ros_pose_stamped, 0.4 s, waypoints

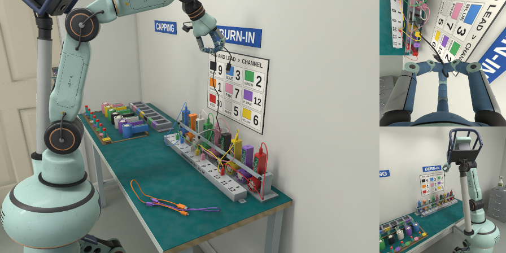R 533 -103 532, 57 0 -82, 81 -17 56, 0, tips 0 -6 135, 6 4 134, -5 3 135. Base. Camera -134 -1077 683, 45 81 -37, 87 -49 -1
pose: {position: {x: 0.5326, y: -0.1028, z: 0.5317}, orientation: {x: 0.730, y: 0.614, z: 0.228, w: 0.194}}
gripper: {position: 0.0000}
thumb: {thumb_x: 0.0000, thumb_y: -0.0062, thumb_z: 0.1352}
index: {index_x: 0.0058, index_y: 0.0039, index_z: 0.1345}
middle: {middle_x: -0.0053, middle_y: 0.0033, middle_z: 0.1350}
base: {forward: 0.0000, left: 0.0000, turn_left: 0.000}

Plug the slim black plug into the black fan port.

pose: {position: {x: 0.5322, y: -0.1029, z: 0.5342}, orientation: {x: 0.730, y: 0.614, z: 0.228, w: 0.194}}
thumb: {thumb_x: 0.0000, thumb_y: 0.0030, thumb_z: 0.1285}
index: {index_x: -0.0041, index_y: -0.0022, index_z: 0.1265}
middle: {middle_x: 0.0056, middle_y: -0.0033, middle_z: 0.1268}
